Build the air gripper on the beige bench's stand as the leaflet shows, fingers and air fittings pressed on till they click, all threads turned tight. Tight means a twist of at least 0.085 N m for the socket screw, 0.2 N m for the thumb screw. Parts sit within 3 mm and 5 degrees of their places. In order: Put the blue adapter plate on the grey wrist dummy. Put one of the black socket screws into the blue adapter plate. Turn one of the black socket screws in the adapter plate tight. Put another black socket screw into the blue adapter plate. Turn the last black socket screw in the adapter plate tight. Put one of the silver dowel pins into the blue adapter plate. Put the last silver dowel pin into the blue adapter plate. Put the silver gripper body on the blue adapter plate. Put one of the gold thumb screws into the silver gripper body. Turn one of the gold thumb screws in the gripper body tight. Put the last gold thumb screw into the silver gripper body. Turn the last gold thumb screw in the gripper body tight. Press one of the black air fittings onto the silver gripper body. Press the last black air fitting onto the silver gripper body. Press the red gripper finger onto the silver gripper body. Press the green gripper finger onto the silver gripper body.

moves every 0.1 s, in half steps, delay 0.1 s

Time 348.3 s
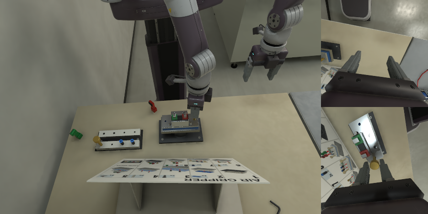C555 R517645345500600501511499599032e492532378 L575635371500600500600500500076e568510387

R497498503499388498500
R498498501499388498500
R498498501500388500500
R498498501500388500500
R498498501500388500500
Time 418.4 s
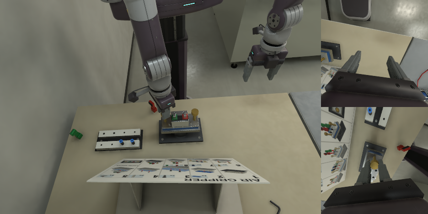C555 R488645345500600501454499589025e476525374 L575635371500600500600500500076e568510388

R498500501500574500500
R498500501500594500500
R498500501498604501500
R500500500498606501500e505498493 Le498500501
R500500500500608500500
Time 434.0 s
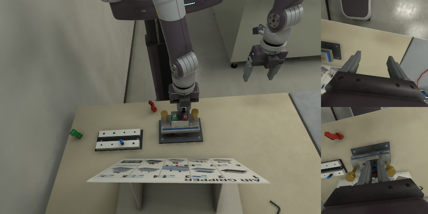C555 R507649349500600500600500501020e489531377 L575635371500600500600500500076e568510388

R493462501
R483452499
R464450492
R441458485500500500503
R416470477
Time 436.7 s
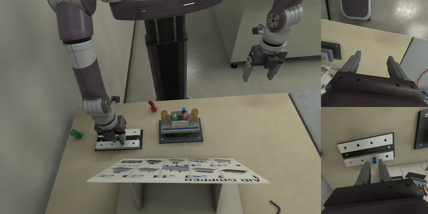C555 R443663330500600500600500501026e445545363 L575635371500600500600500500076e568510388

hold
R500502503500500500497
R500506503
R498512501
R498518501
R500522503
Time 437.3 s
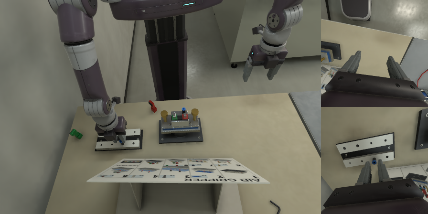C555 R443665330500600501600500501023e445546363 L575635371500600500600500500076e568510388

R500520503
R500518503
R500516503
R500512503
R500506500
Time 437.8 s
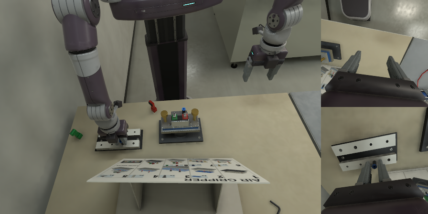C555 R443671330500600501600500501023e445552363 L575635371500600500600500500076e568510388

hold
hold
R500498503498500501477
hold
hold
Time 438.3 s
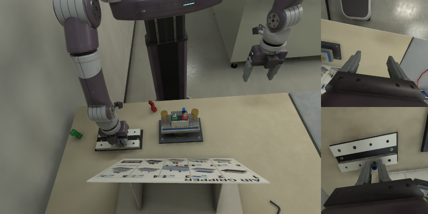C555 R443672330500600500600500501023e445553363 L575635371500600500600500500076e568510388

hold
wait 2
R500490503
R500478503
R508458503
R518442508
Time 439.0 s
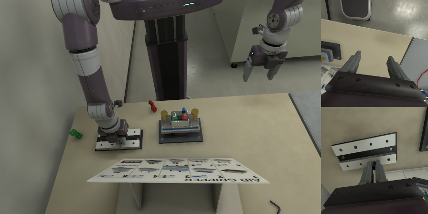C555 R443669330500600500600500501012e445551363 L575635371500600500600500500076e568510388

R536430514
R554424519502500499500
R569422524
R576422529
R579424529
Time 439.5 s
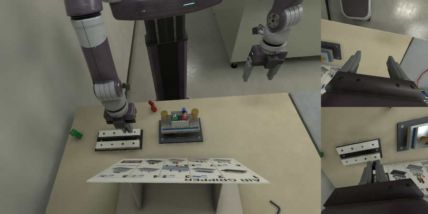C555 R456650335500600499600500501012e453533366 L575635371500600500600500500076e568510388

R579424529
R580430531
R583438531
R590456533
R594476532
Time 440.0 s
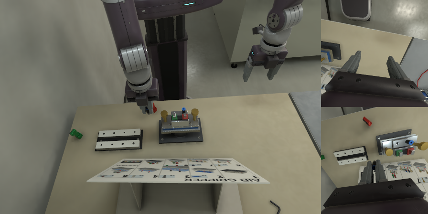C555 R478632342500600499600500501012e466515375 L575635371500600500600500500076e568510388

R591498532
R579516529
R557532522
R533540514
R514544507
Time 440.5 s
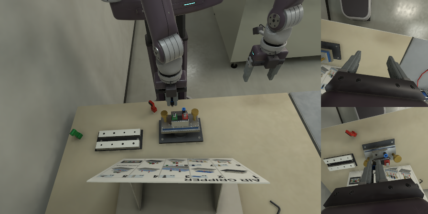C555 R497635349499600500600501501012e480517380 L575635371500600500600500500076e568510388

R501542504
R498532501
R497518503
R498506501
hold
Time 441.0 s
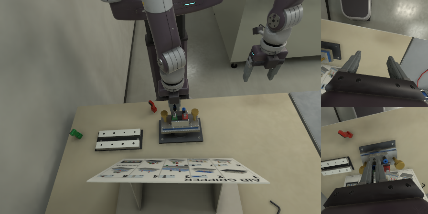C555 R499644349500600500600500501012e483524377 L575635371500600500600500500076e568510388

hold
hold
hold
R497500503
hold
R497498503
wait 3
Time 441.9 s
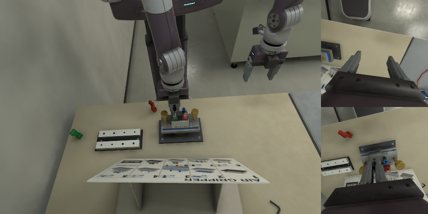C555 R498644349500600500600500501012e483525377 L575635371500600500600500500076e568510388

R498504501
R498510501
R498512501
R497512503
R497510503
R498508501
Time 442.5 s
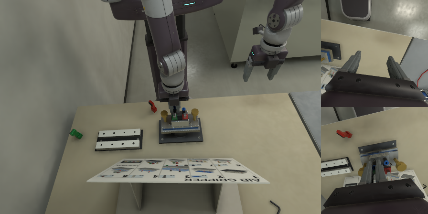C555 R498647349500600500600500501012e483527376 L575635371500600500600500500076e568510388

hold
hold
hold
R497502503
R497506503
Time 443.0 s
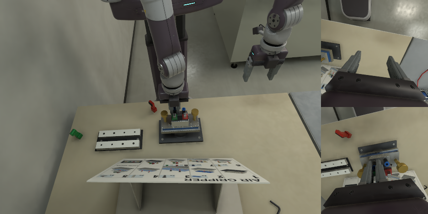C555 R498648349500600500600500501012e483528376 L575635371500600500600500500076e568510388

R498510501
R498512501
R497514503
R497518503
R497522503
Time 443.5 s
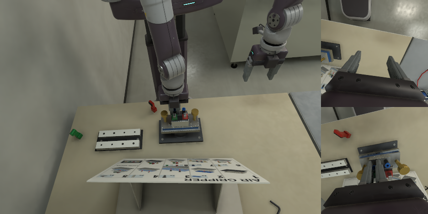C555 R498650349500600500600500501012e484530376 L575635372500600500600500500076e568510388

R497524503
hold
hold
R497520503
R497516503
R497508503
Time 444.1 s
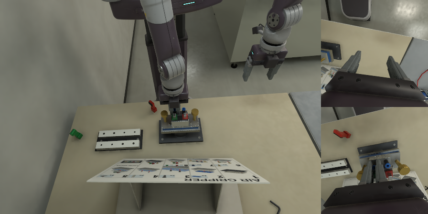C555 R498650349500600500600500501012e484530375 L575635372500600500600500500076e568510388

R497502503
R497498503
R498494501
hold
hold
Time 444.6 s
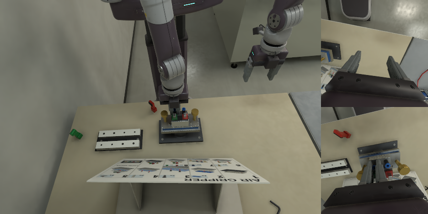C555 R498650349500600500600500501012e484530376 L575635371500600500600500500076e568510388

R498494501500502500510
R498494501500502500508
hold
hold
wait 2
R497490503
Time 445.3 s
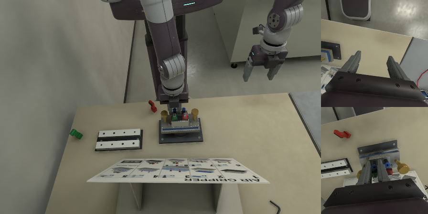C555 R498649349500600500600500500020e484529376 L575635371500600500600500500076e568510388

R497478503
R497462503
R497448505500502500503
R486446515500508500500
R477452523500514500507
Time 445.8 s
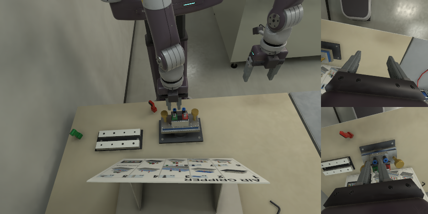C555 R498640350500600500600500499023e482523378 L575635371500600500600500500076e568510388

R465468536501524502500
R453482546501532502506
R448494550500534500500
R448506550500536500505
R453524546501538502500
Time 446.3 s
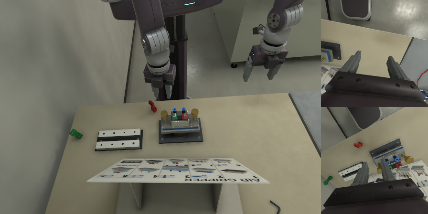C555 R487635360500600499596500474042e477513382 L575635371500600500600500500076e568510388

R459538541501538502503e491524481 Le498500501
R465552536500536500500e495538476
R470560532500536500500e491552484 Le500502500
R471562531500536500500e492558485 Le503500497
R473560529500536500504e493556477
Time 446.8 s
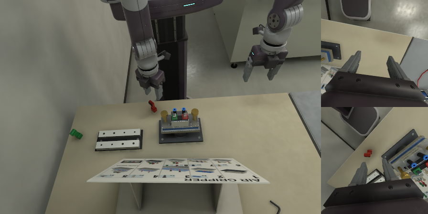C555 R478648370500600500582500442044e474520379 L575635371500600500600500500076e568510389

R474556525500530500500
R480548520499524498500
R489534512497514500500
R494520508498506501500
R498508504500502500500
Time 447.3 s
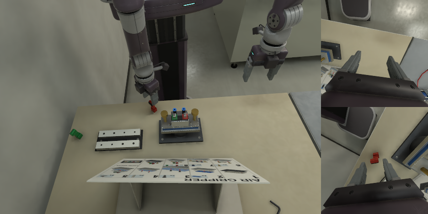C555 R473661374500600500567500426048e472533374 L575635371500600500600500500076e568510388

hold
hold
hold
R498502501500498500497
R498508501500498500493
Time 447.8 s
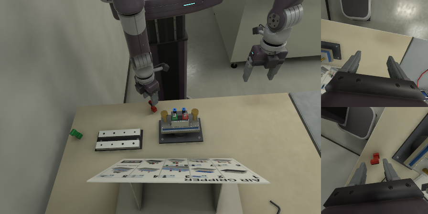C555 R473661374500600500567500426048e472534374 L575635371500600500600500500076e568510388

R498518501
R500524503
R500524503499498498500
R500522500
R498514501
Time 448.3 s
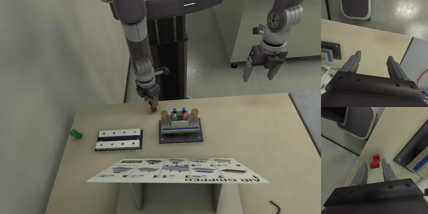C555 R473667374500600500568500427041e473539373 L575635371500600500600500500076e568510388

R498508501498500501497
hold
hold
hold
R498498501500500500462
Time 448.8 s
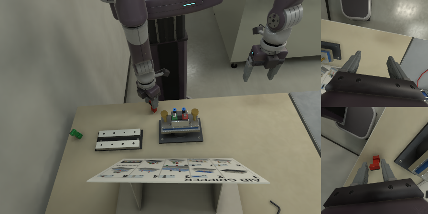C555 R473669374500600500568500427038e473542373 L575635371500600500600500500076e568510388

hold
hold
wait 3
R501490502500502500500
R504476499500504500500
R512456489500510500500
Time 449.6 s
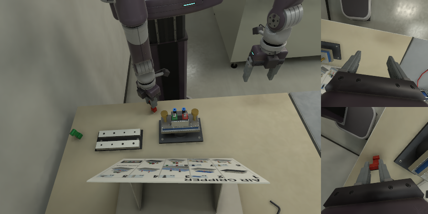C555 R473668374500600500568500426026e473541373 L575635371500600500600500500076e568510388

R523438477500516500500
R533422468500526500500
R542414463502532499500
R547410459500534500500e513426524
R547412456501534502500
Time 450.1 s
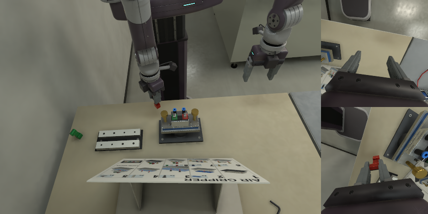C555 R480651368500600500553499415026e476525377 L575635371500600500600500500076e568510388

R549414452501536502500
R551420452500536500500
R559436446500534500500
R564456439500534500500
R563480442500532500500
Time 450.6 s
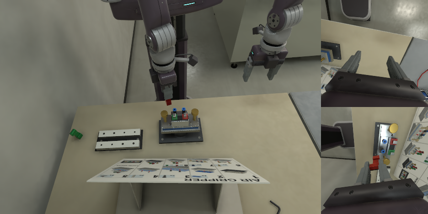C555 R494630355499600500524500403026e479511383 L575635371500600500600500500076e568510388

R556496448499528498500
R538504464499522498500
R520504480499514498500
R506502495
hold
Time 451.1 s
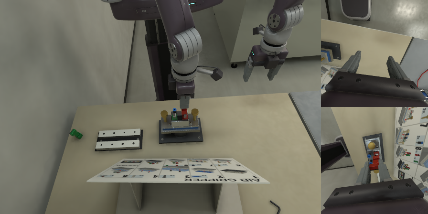C555 R507629344499600501501501400026e485517380 L575635371500600500600500500076e568510388

hold
hold
R500504500
R500508500498500501500
R498510501
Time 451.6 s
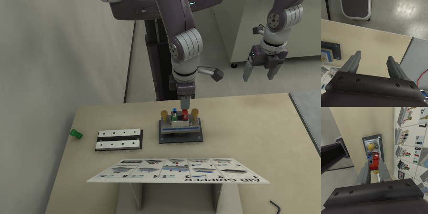C555 R507629343499600500501500400026e485517380 L575635371500600500600500500076e568510388

R497510503
R497510503499500498500
R498506501
R498502501
hold
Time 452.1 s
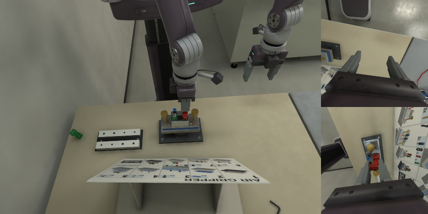C555 R507632343499600500501500400026e486519379 L575635371500600500600500500076e568510388

hold
R497502503
R497506503
R498512501
R498514501
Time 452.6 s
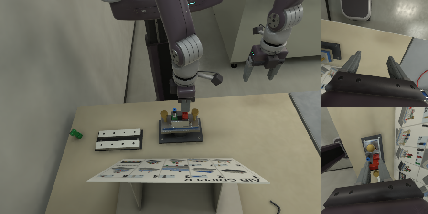C555 R507634343499600500501500400026e486520379 L575635371500600500600500500076e568510388

R498514501
R497514503
R497518503
R498522501
R498520501
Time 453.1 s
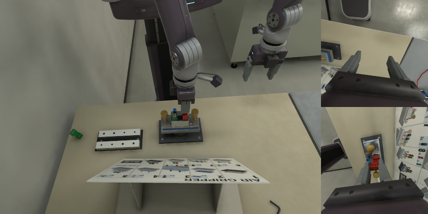C555 R507635343500600500501500400026e486522378 L575635372500600500600500500076e568510388

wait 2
R498518501
R498514501
R498508501
R498502501
R498498501
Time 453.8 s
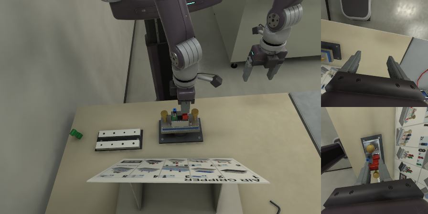C555 R507635343499600500501500400026e486522378 L575635372500600500600500500076e568510388

R498494501
hold
hold
R498494501498500501511
hold
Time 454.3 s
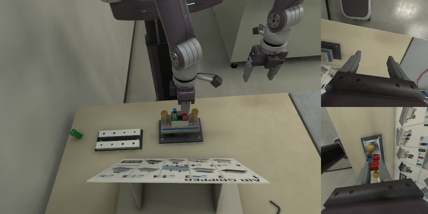C555 R507635343500600500501500400026e486521379 L575635371500600500600500500076e568510388

hold
hold
hold
hold
R498490504
R498478504
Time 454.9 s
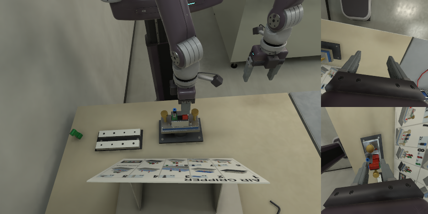C555 R507634343499600499501499400037e486521379 L575635371500600500600500500076e568510388

R497460503
R493446501
R477442501502502499500
R456446501502504499503
R429464501500508500500
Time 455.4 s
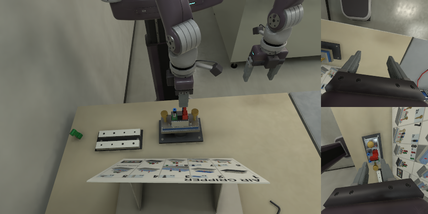C555 R505623343500600499500499400037e483513382 L575635371500600500600500500076e568510388

R408482501501510502500
R395502502501510502500
R392516501500512500500
R391528503500512500500
R392534501501512502503
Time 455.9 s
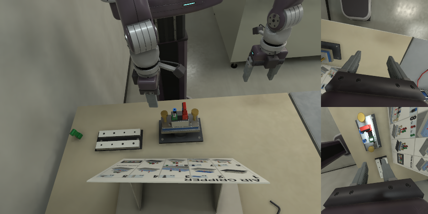C555 R480622343500600499490499400040e469506381 L575635371500600500600500500076e568510388

R392538504501512502500
R394540503498512501500
R391540503498512501500
R392540501498512501503
R392540501498512501500
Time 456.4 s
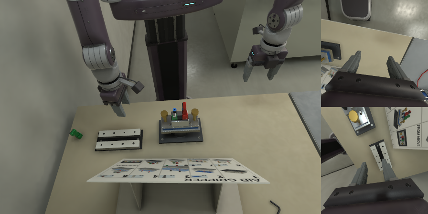C555 R452632343500600500480500402046e453512375 L575635371500600500600500500076e568510388

R392538501500512503500
R392538504501512502500
R394538503498510501500
R394540503498510501500
R392540501500512503503
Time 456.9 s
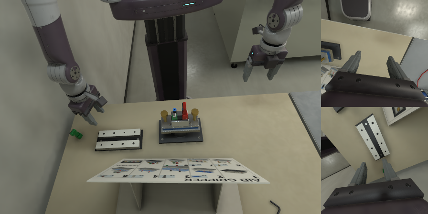C555 R424642342501600500470500405046e433521372 L575635371500600500600500500076e568510388

R392538501500512503500
R395538502498508501500
R405540501498506501500
R416542502
R442542503
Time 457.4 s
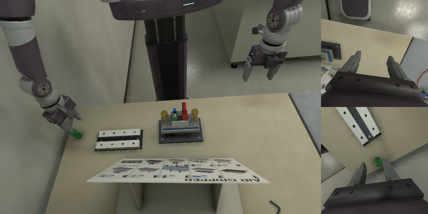C555 R397653342501600500462501407049e415535374 L574635371500600500600500500076e568510388

R466540503
R484528500
R496518501
hold
hold
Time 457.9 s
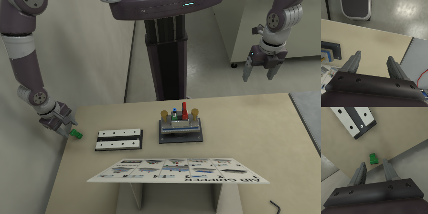C555 R391661342500600500462500407049e410545374 L574635371500600500600500500076e568510388

hold
hold
hold
R504500502
hold
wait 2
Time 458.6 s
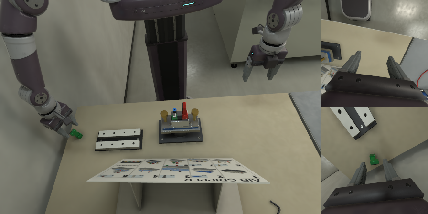C555 R391661342500600500462500407049e410545374 L574635371500600500600500500076e568510388

R503502503500502500497
R501508502500502500493
R500516503
R500522503500500500497
R501524502
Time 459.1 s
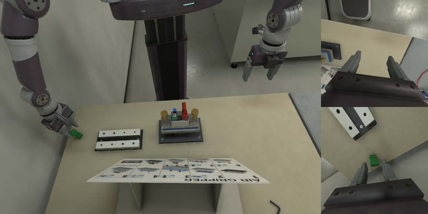C555 R391664342500600500461500408042e410547374 L575635371500600500600500500076e568510388

R501520502
R501514502
R500506503
hold
R501498502
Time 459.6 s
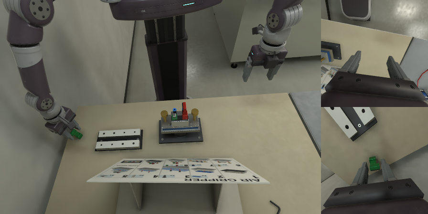C555 R391669342500600500461500408039e410552374 L574635371500600500600500500076e568510388

R501498502500500500461
hold
hold
hold
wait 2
R501490502
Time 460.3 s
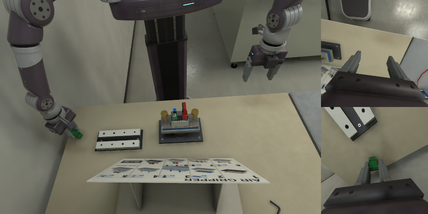C555 R391669342500600500461500408026e410552374 L575635371500600500600500500076e568510388

R501484502
R501480502
R501480502500498500500
R501486502500480500500
R500494503500456500500
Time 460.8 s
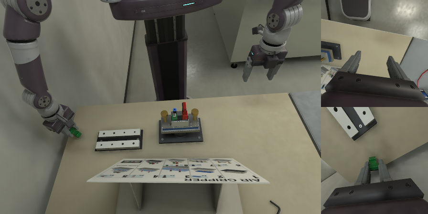C555 R391665342500600500463500407026e410549374 L575635371500600500600500500076e568510388

R500498503500428500500
R501498502500408500500
R501498502500398500500
R501498502500396500500
R500498503500396500500
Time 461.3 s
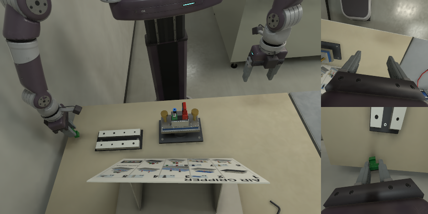C555 R391665342500600500538500407026e410549374 L574635371500600500600500500076e568510388

R500498503500396500500
R501496502500396500500
R503496503500400500500
R503498503500418500500
R503498503500440500500
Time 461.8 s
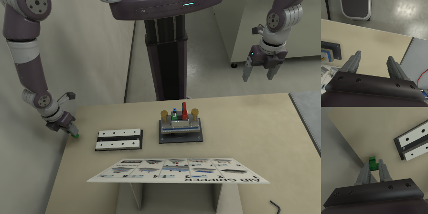C555 R391665342500600500597500475026e410548374 L574635371500600500600500500076e568510388

R513492502500466500500
R528486502
R549478502500494500500
R568468502500488500500
R579464502502480499500
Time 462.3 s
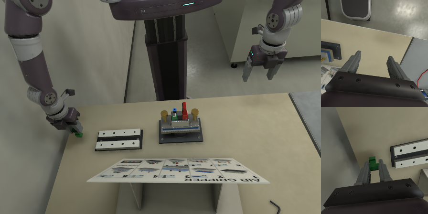C555 R398662342499600500600501498026e413545373 L574635371500600500600500500076e568510388

R585462503502472499500
R585462503500466497500
R585464503500462497500
R584464501500462500500
R582464503500462500500
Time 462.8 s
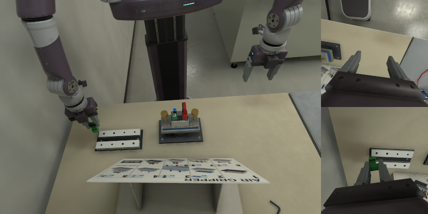C555 R420653342500600500596500527026e427533370 L575635371500600500600500500076e568510388

R582462503500462497500
R584464501500460497500
R584464501502460499500
R582464503502462499500
R582464503502462499500
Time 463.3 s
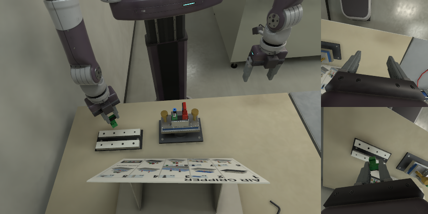C555 R442643343499600500581501559026e443523371 L575635371500600500600500500076e568510388

R581464501500462500500
R582464500499460498500
R582464500500460497500
R582464503502462499500
R582464503502462499500
